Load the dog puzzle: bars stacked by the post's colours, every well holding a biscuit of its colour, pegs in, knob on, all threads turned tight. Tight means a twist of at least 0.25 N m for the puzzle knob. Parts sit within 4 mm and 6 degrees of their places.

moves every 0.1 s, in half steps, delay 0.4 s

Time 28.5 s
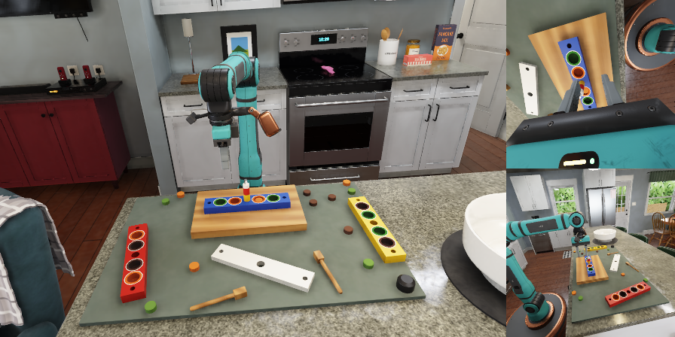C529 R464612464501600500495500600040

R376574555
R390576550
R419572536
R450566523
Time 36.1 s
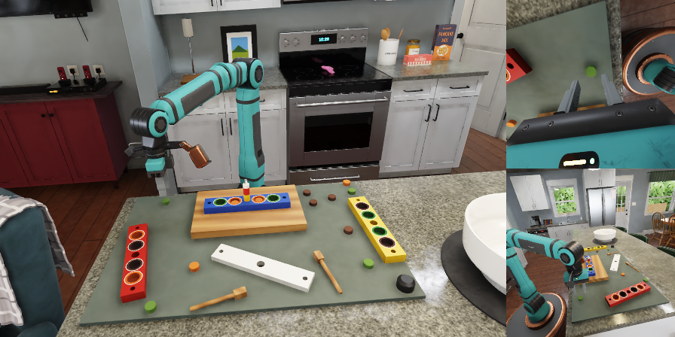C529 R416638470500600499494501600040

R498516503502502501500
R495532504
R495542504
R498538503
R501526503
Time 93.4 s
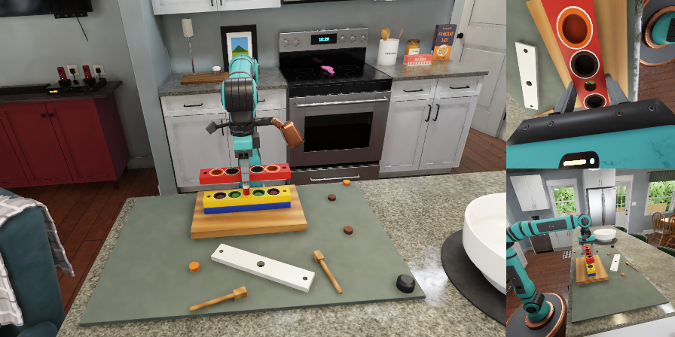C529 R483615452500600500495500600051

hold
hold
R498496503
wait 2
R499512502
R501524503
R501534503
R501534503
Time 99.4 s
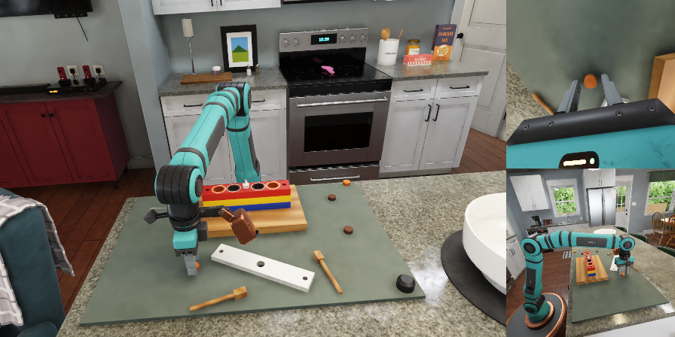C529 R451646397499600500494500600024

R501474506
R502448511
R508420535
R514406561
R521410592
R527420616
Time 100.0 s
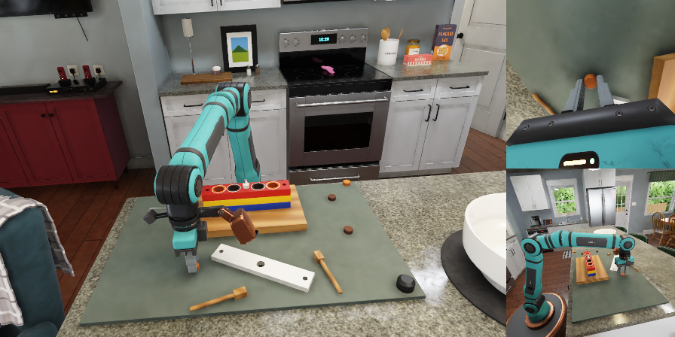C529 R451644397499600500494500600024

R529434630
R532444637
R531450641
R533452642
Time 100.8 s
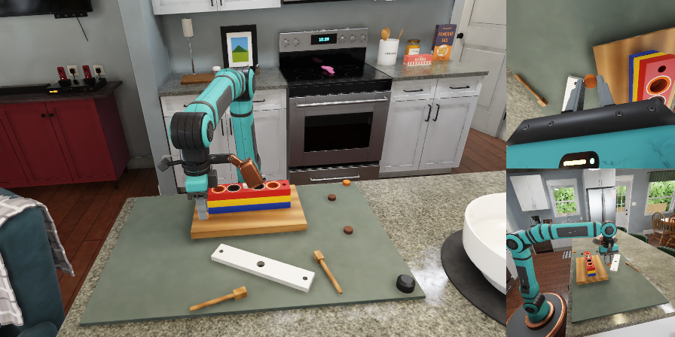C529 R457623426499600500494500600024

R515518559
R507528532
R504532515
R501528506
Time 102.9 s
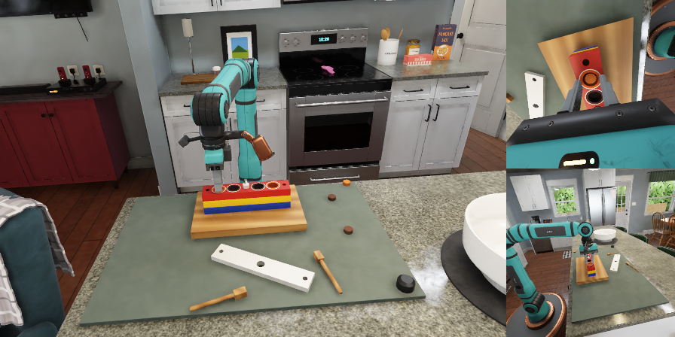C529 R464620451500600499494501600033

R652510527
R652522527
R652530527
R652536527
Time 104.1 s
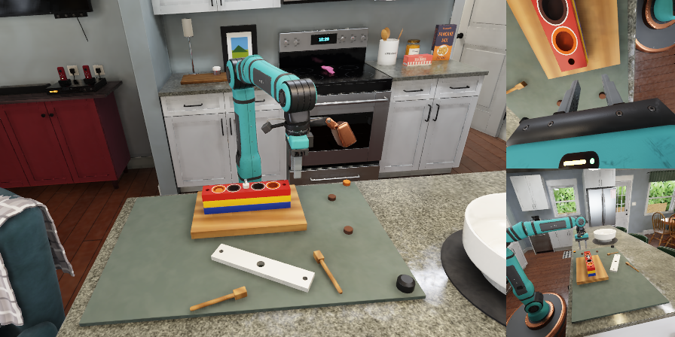C529 R526621462499600499494501600041

R546568510
R521548508
hold
R503510502
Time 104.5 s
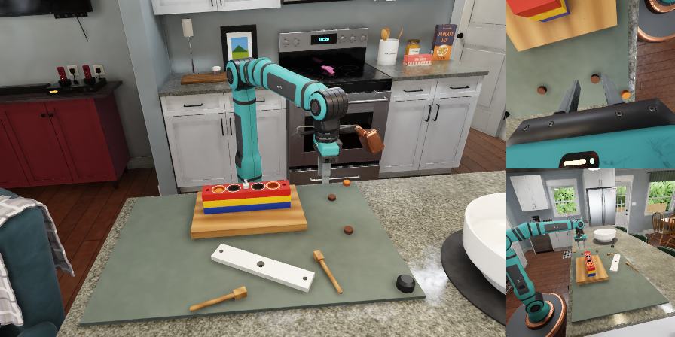C529 R546631466499600499494501600041

hold
hold
hold
R499514502501502498500
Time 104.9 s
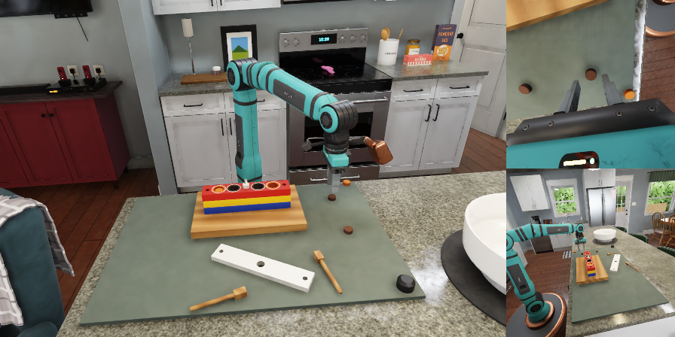C529 R550638466500600499494501600041

R501530503
R501540503
R501538503500500500500
R498524503
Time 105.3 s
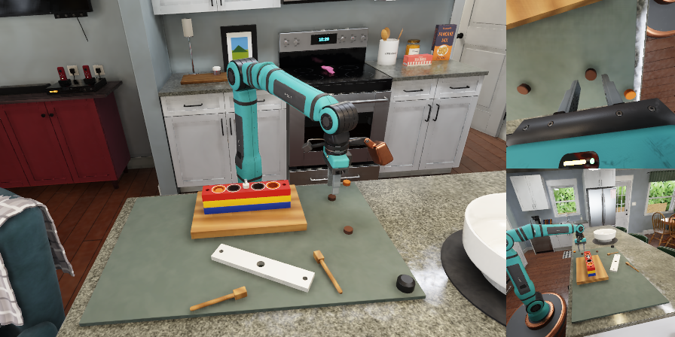C529 R550639466500600499494501600041

R498512503
hold
R498500503500500500482
hold
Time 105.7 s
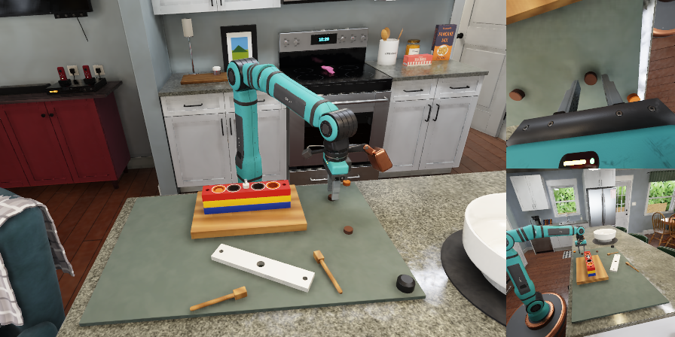C529 R550645466500600500495500600041

R499498502
hold
hold
hold
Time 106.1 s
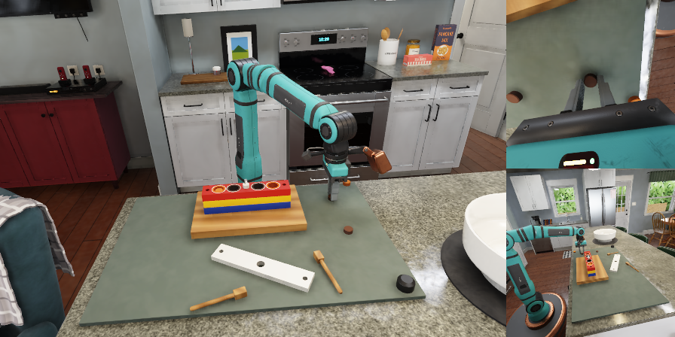C529 R550646466500600500495500600024

R496474502
R488450499
R466422496
R439410489
R412408483
R393414479
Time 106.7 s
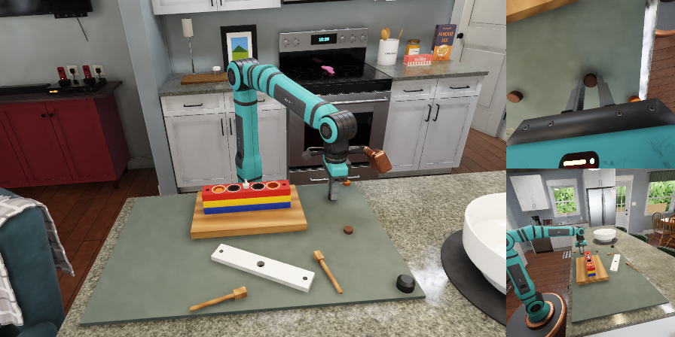C529 R550643466500600500495500600024

R381418476
R376422475
R372426474
R370430473
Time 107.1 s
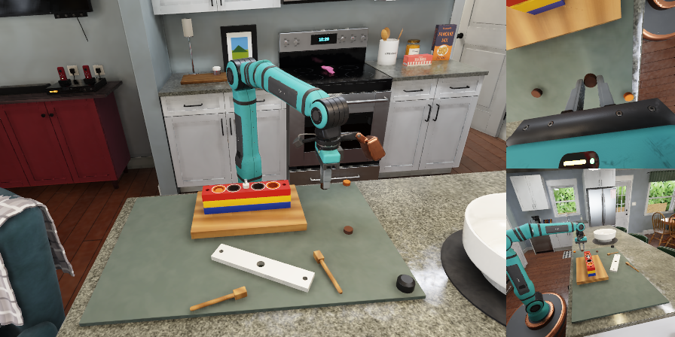C529 R539630464500600500495500600024

R367436474
R366444473
R368470472
R376498475
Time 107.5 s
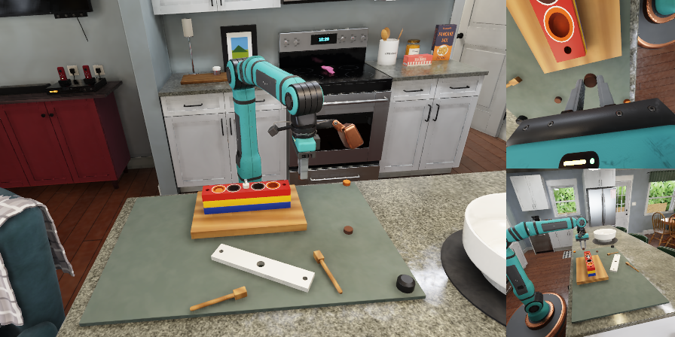C529 R521619459501600500495500600024

R402528480
R431544487
R461548493
R480544498
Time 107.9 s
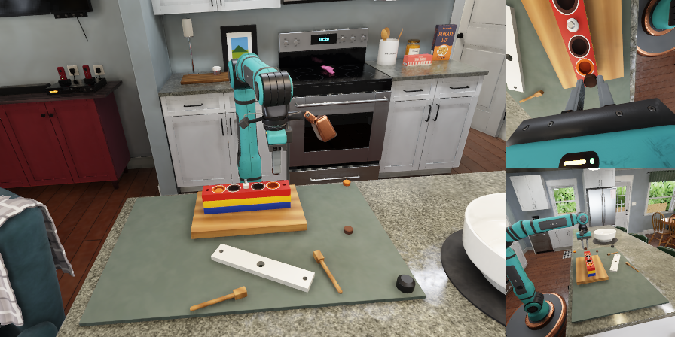C529 R501613455501600500495500600024

R493536500
R498530503
R499520502
hold
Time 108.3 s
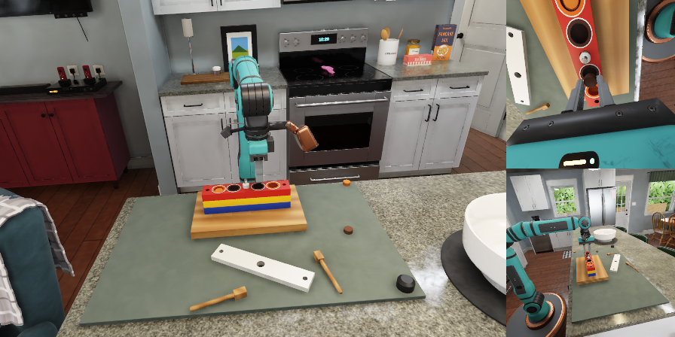C529 R492620453500600500495500600024

hold
hold
hold
R501498503500500500509
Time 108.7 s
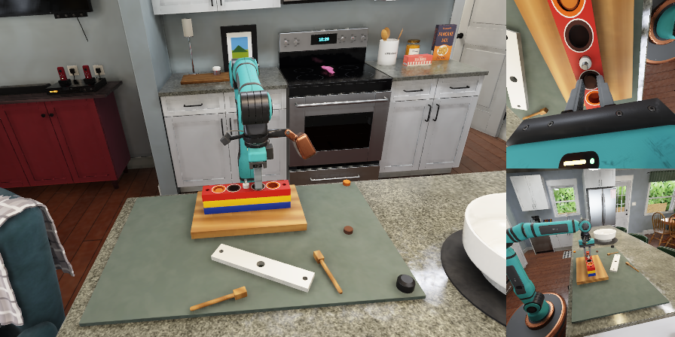C529 R492624453500600500495500600024

hold
hold
hold
R501494503
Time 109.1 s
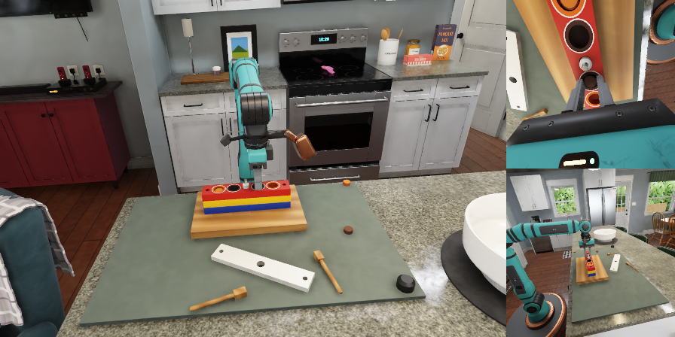C529 R492624453500600500495500600032

R504474501
R515452496
R545446480
R580454465
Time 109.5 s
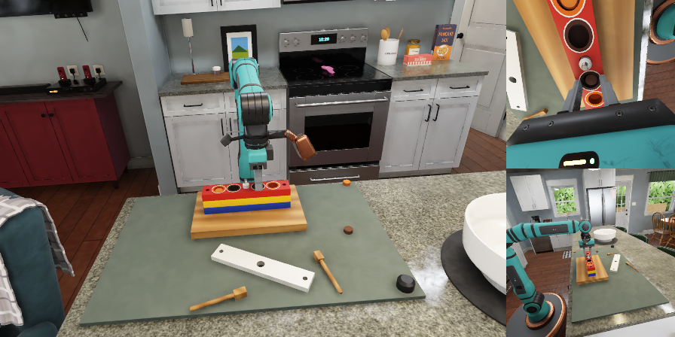C529 R492624453500600500495500600033

R608482453
R625508446500500500508
R632528443
R635538443
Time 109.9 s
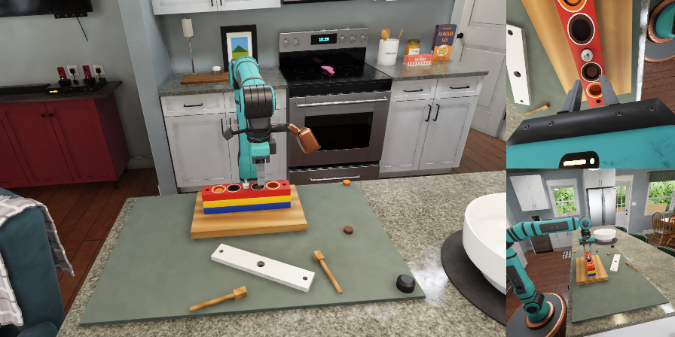C529 R497618451500600500495500600033

R635542443
R635544443
R632544443
R632546443
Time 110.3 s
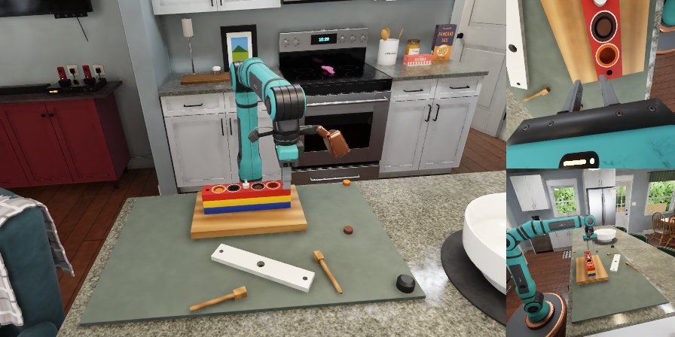C529 R517620442499600500495500600033

R623548446
R611552453
R582554467
R550554481
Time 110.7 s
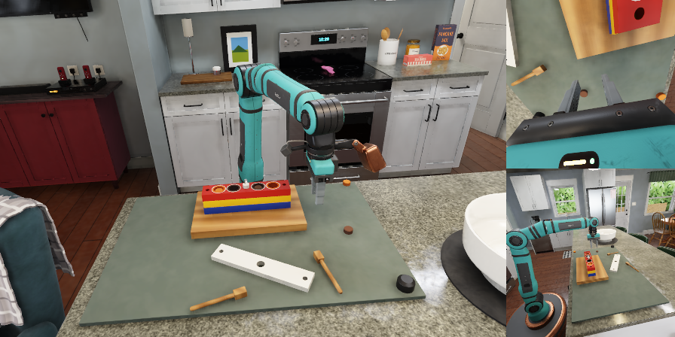C529 R537627433499600500495500600041

R525540493
hold
hold
hold
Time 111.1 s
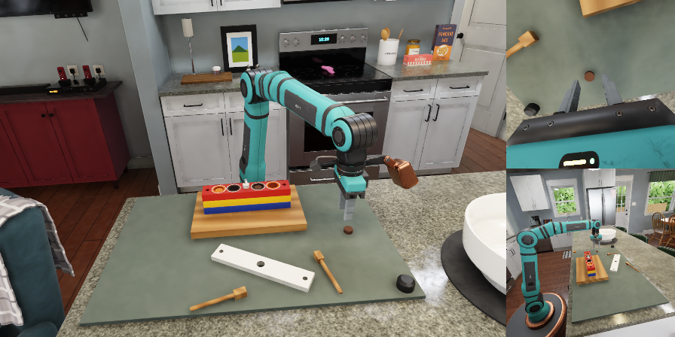C529 R552635426499600500495500600041

hold
hold
R499514502
R499530502
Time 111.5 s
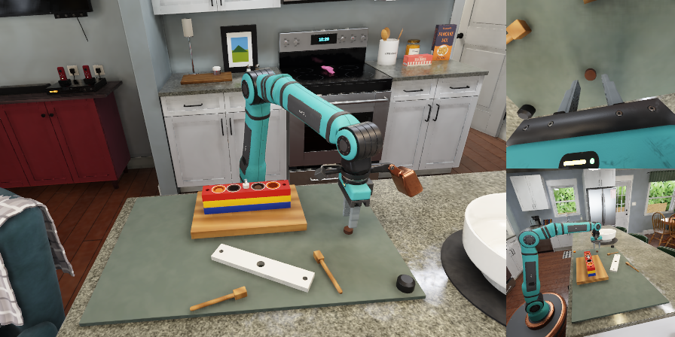C529 R553639426500600500495500600041

R499540502
R499538502
R499524502
R499512502
hold
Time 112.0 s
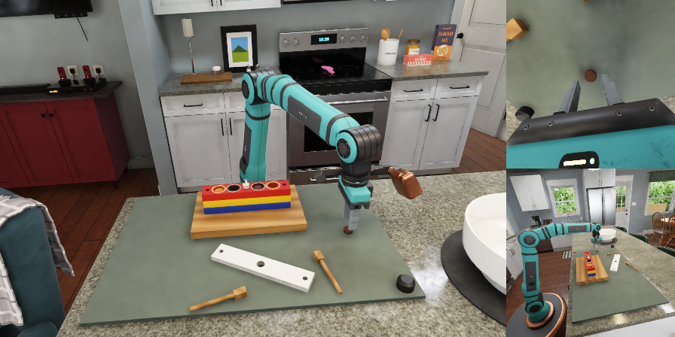C529 R553642426500600500495500600041

R501500503498500499482
hold
hold
hold
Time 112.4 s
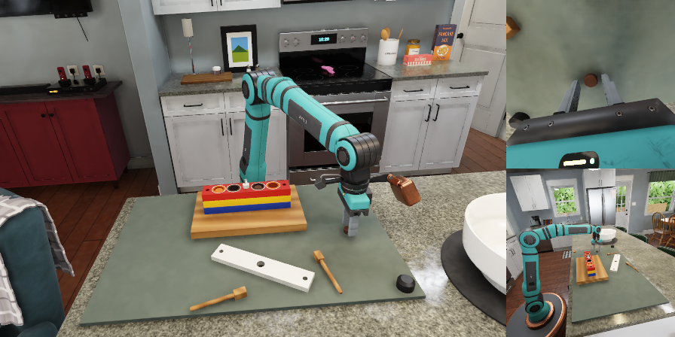C529 R553646426500600500495500600041

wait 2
R493472503
R485446507
R460418516
R431408525
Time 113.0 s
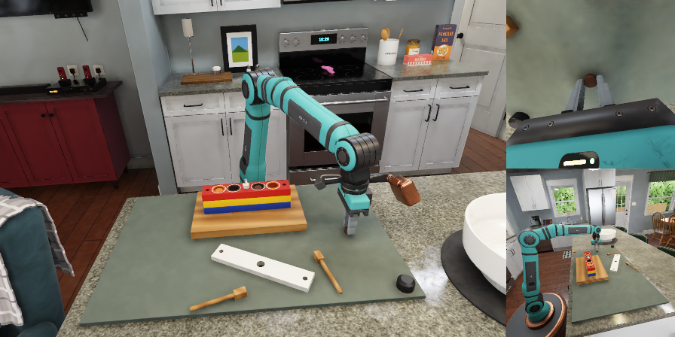C529 R553646426500600500495500600023

R403408535
R384414541
R374422544
R370424546
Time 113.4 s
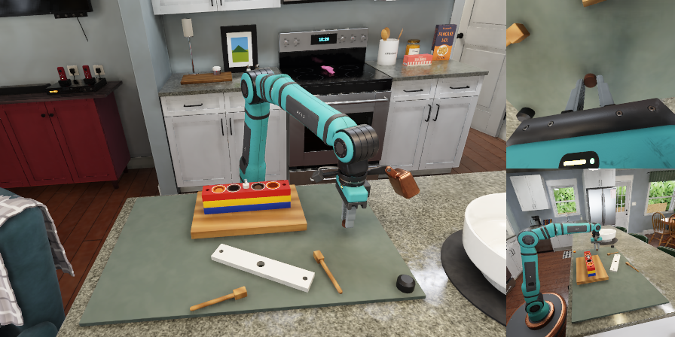C529 R549637427500600500495500600023

R368426547
R368428547
R366428549
R365432547
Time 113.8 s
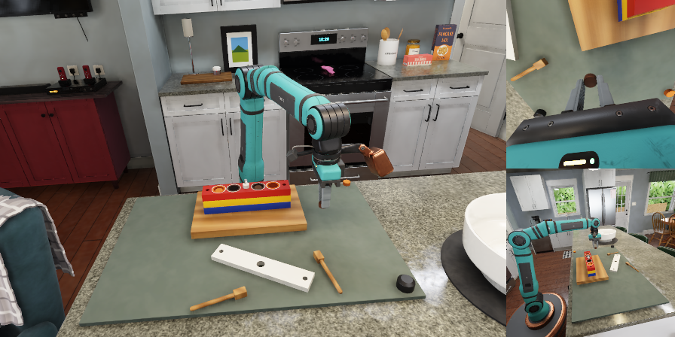C529 R531624433501600499495501600023

R364434549
R362440548
R359448548
R359464548
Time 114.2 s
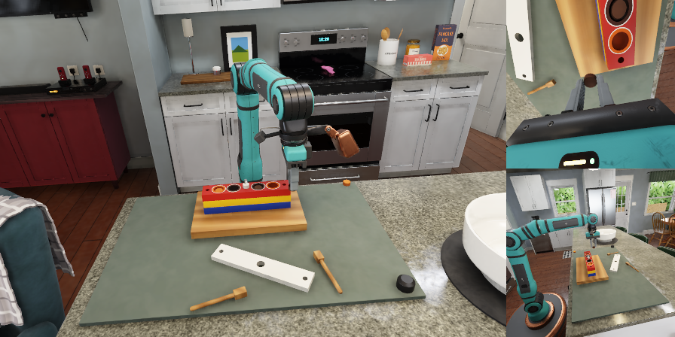C529 R511614440501600500495501600023

R370502546
R387542541
R418572531
R449584521
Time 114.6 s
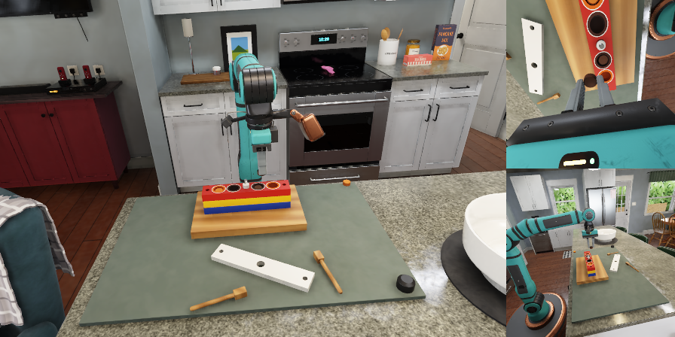C529 R490606447501600499495501600023

R475574512
R491558506
R496544502
R499534502
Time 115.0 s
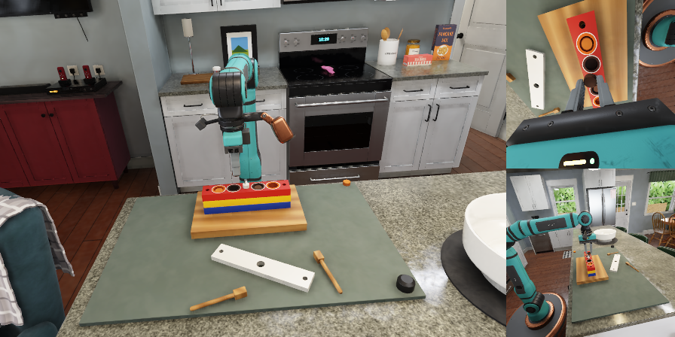C529 R475614451501600500495500600023

R499524502
hold
hold
hold
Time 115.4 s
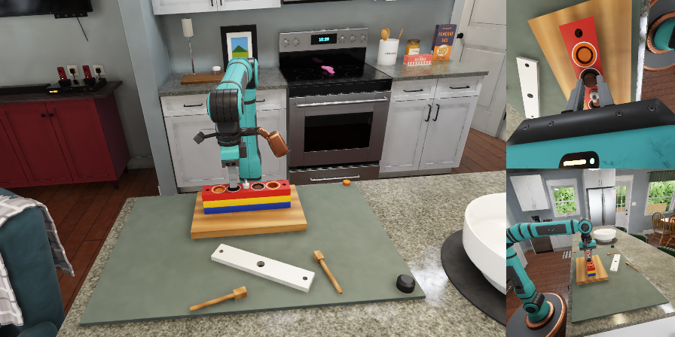C529 R474622452500600500495500600023

hold
R501498503500498500509
hold
hold
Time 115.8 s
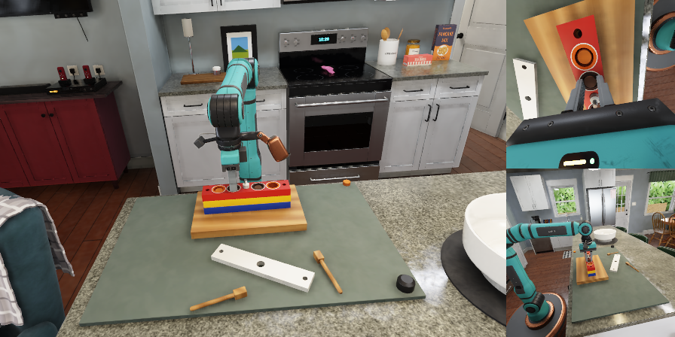C529 R474624452500600500495500600023

hold
R501492503
R503470502
R509444504
R530418513
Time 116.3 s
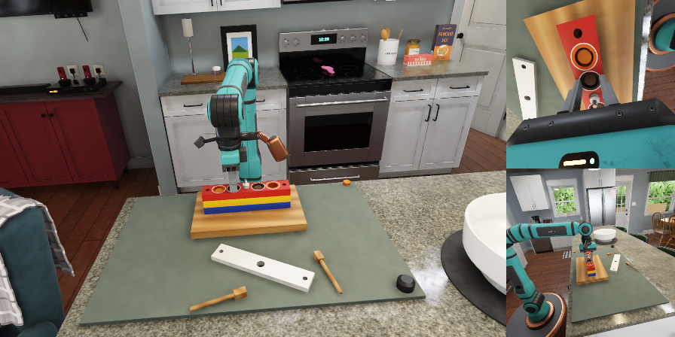C529 R474624452500600500494500600032

R559408524
R593424538
R621450547500500500508
R636482553
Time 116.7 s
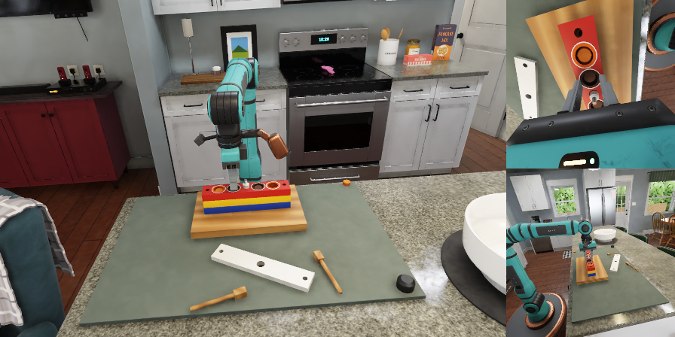C529 R475620452500600500494500600032

R641506556
R643522558
R643534558
R644540556
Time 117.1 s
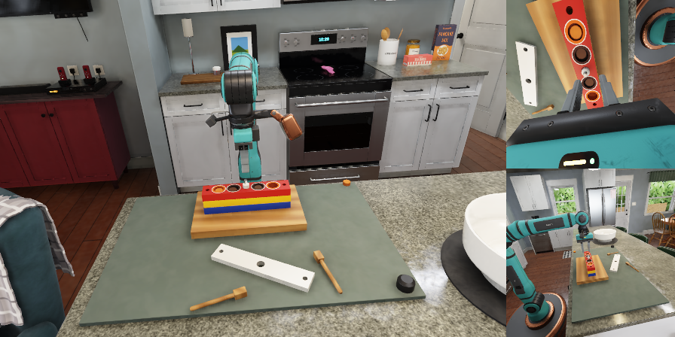C529 R488609457500600500494500600040

R643544558501500498500
R643546558
R643548558
R643550558
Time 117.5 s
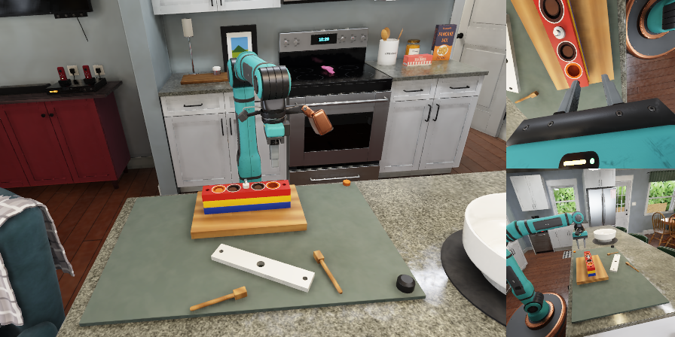C529 R510612465499600500494500600040

R641550556
R642552555
R639552555
R633554554
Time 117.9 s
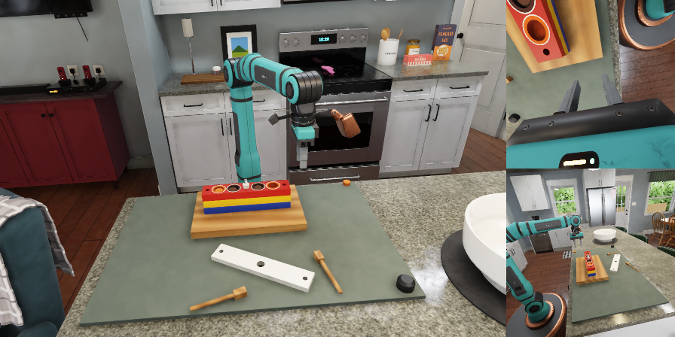C529 R531619474499600500494500600040

R619556549
R587558536
R556558524
R527544514
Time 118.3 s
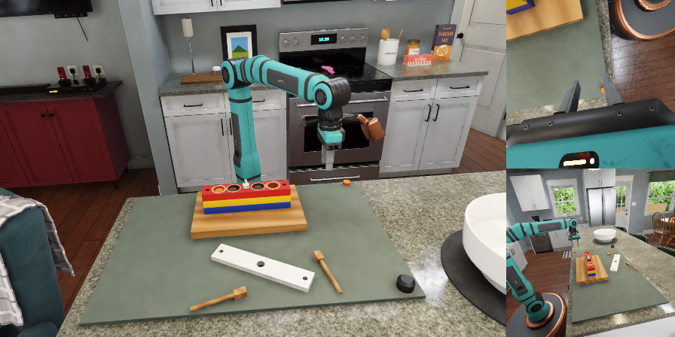C529 R552627482499600500494500600040

hold
hold
R501502503
hold
